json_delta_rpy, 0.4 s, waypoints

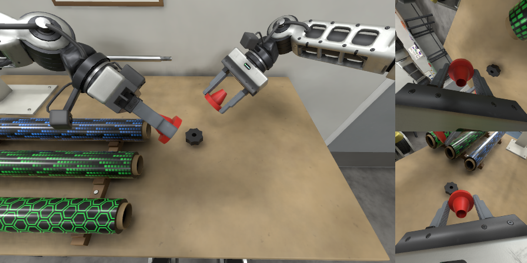R 461 -47 93, -33 71 -63, 71 62 33, 55. L 319 57 149, -27 -76 -60, 70 27 -66, 55. Base. Head 0 51. Camera 116 0 388, 63 0 -78, 0 -100 0

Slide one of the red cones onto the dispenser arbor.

{"right": {"position": {"x": 45.2, "y": 21.5, "z": 12.3}, "rotation": {"roll": 13.4, "pitch": 16.5, "yaw": -13.1}, "grip": 0.41}, "left": {"position": {"x": 38.6, "y": -0.3, "z": 35.5}, "rotation": {"roll": -16.5, "pitch": 15.0, "yaw": 11.3}, "grip": 0.41}, "head": {"pan": 0.1, "tilt": -0.1}}
